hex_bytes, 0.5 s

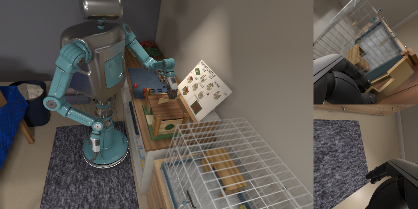R -299 1042 641, -56 83 4, 46 35 -81, 96, tips 15 -12 123, 21 106 124, 4 106 125. L 198 688 893, 1 100 -6, -52 6 85, 1, tips 16 -39 124, 22 -54 125, 4 -55 125. Base. Camera 1774, 10 65 75, 99 -15 0

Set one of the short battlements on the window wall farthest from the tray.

8008008008008008000008008008008008008008008008009633708FD7DC833B51FFF800800800800800800800800800800800800
